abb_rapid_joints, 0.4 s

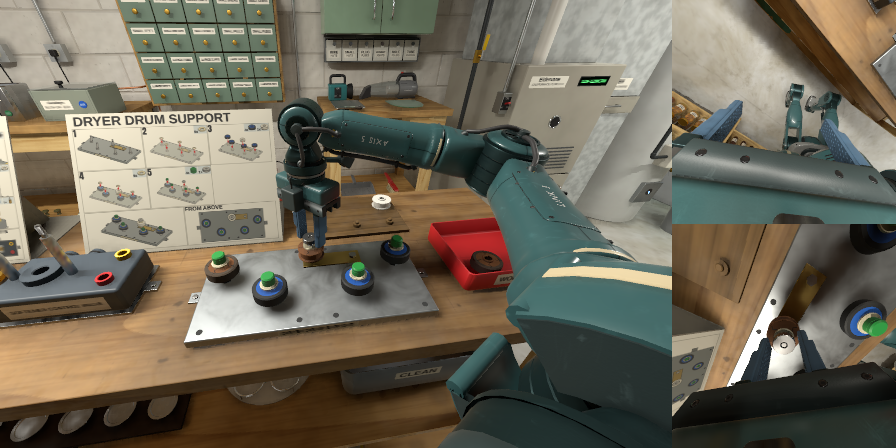R joints 96 53 -85 101 -84 100 -55, 457 -258 81, -1 0 -100, -97 -24 1, 38. L joints -6 131 43 107 140 -103 42, 309 271 301, 0 1 -100, 0 -100 -1, 110. Torso joints 262. Base. Head -37 34. Camera 100 -53 388, 66 -49 -56, -60 -80 0
T_ROB_R: MoveAbsJ [96.2,53.4,-85.0,101.3,-83.8,99.7,-55.1], vmax, fine, tool0;
T_ROB_R: g_MoveTo 37.6;
T_ROB_L: MoveAbsJ [-5.8,131.1,42.8,107.4,140.4,-103.0,41.9], vmax, fine, tool0;
T_ROB_L: g_MoveTo 110.0;
Set_torso [262.0];
Set_base [0.0,0.0,0.0];
Set_head [-36.6,34.4];

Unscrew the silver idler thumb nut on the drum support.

T_ROB_R: MoveAbsJ [96.2,53.7,-84.8,101.4,-83.5,99.5,-6.7], vmax, fine, tool0;
T_ROB_L: MoveAbsJ [-5.8,131.1,42.9,107.3,140.5,-103.1,41.9], vmax, fine, tool0;
Set_base [-0.1,0.0,0.0];
Set_head [-36.5,34.4];
